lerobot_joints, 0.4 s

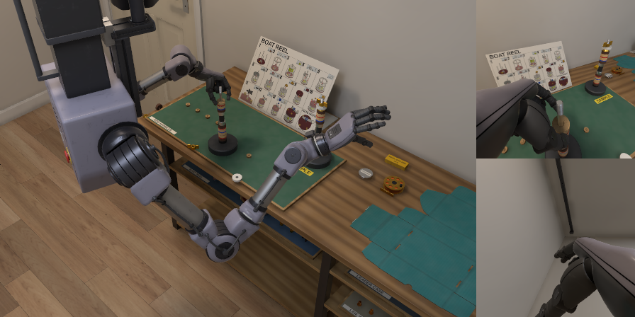R joints 26 14 111 138 30 -136, 684 -318 495, 92 -36 -18, 16 -9 98, 96, tips 15 -12 123, 26 105 124, 5 106 125, -16 106 122, -40 102 103. L joints 7 38 117 45 -75 43, 515 340 240, 6 -49 -87, -97 -24 7, 25, tips 15 -18 125, 23 -72 126, 5 -43 73, -11 -40 64, -27 -38 58. Torso joints 491. Base. Camera -134 -1170 1369, 32 68 -66, 90 -44 -1
{"right_j1.pos": 25.8, "right_j2.pos": 14.3, "right_j3.pos": 110.5, "right_j4.pos": 137.9, "right_j5.pos": 30.2, "right_j6.pos": -135.7, "right_grip.pos": 100, "right_thumb_x.pos": 15.0, "right_thumb_y.pos": -12.1, "right_thumb_z.pos": 123.1, "right_index_x.pos": 25.9, "right_index_y.pos": 105.5, "right_index_z.pos": 124.4, "right_middle_x.pos": 5.0, "right_middle_y.pos": 106.4, "right_middle_z.pos": 125.3, "right_ring_x.pos": -16.1, "right_ring_y.pos": 106.2, "right_ring_z.pos": 121.7, "right_little_x.pos": -39.7, "right_little_y.pos": 102.0, "right_little_z.pos": 103.2, "left_j1.pos": 6.8, "left_j2.pos": 37.6, "left_j3.pos": 117.4, "left_j4.pos": 45.1, "left_j5.pos": -75.3, "left_j6.pos": 43.5, "left_grip.pos": 26, "left_thumb_x.pos": 14.7, "left_thumb_y.pos": -17.8, "left_thumb_z.pos": 124.7, "left_index_x.pos": 22.7, "left_index_y.pos": -72.4, "left_index_z.pos": 126.0, "left_middle_x.pos": 5.0, "left_middle_y.pos": -43.4, "left_middle_z.pos": 72.5, "left_ring_x.pos": -11.3, "left_ring_y.pos": -40.1, "left_ring_z.pos": 64.1, "left_little_x.pos": -27.1, "left_little_y.pos": -37.6, "left_little_z.pos": 58.0, "t1.pos": 490.8, "forward.pos": 0.0, "left.pos": 0.0, "turn_left.pos": 0.0}

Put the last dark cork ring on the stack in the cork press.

{"right_j1.pos": 25.8, "right_j2.pos": 14.2, "right_j3.pos": 110.5, "right_j4.pos": 137.9, "right_j5.pos": 30.2, "right_j6.pos": -135.8, "right_grip.pos": 100, "right_thumb_x.pos": 15.0, "right_thumb_y.pos": -12.0, "right_thumb_z.pos": 123.1, "right_index_x.pos": 25.9, "right_index_y.pos": 105.4, "right_index_z.pos": 124.4, "right_middle_x.pos": 5.0, "right_middle_y.pos": 106.3, "right_middle_z.pos": 125.3, "right_ring_x.pos": -16.1, "right_ring_y.pos": 106.2, "right_ring_z.pos": 121.8, "right_little_x.pos": -39.7, "right_little_y.pos": 102.0, "right_little_z.pos": 103.2, "left_j1.pos": 5.2, "left_j2.pos": 44.6, "left_j3.pos": 116.2, "left_j4.pos": 50.2, "left_j5.pos": -70.8, "left_j6.pos": 44.6, "left_grip.pos": 30, "left_thumb_x.pos": 14.7, "left_thumb_y.pos": -16.4, "left_thumb_z.pos": 124.7, "left_index_x.pos": 22.7, "left_index_y.pos": -75.9, "left_index_z.pos": 125.9, "left_middle_x.pos": 5.0, "left_middle_y.pos": -43.6, "left_middle_z.pos": 73.6, "left_ring_x.pos": -11.5, "left_ring_y.pos": -40.3, "left_ring_z.pos": 65.3, "left_little_x.pos": -27.2, "left_little_y.pos": -37.6, "left_little_z.pos": 59.1, "t1.pos": 490.9, "forward.pos": 0.0, "left.pos": -0.2, "turn_left.pos": 0.0}
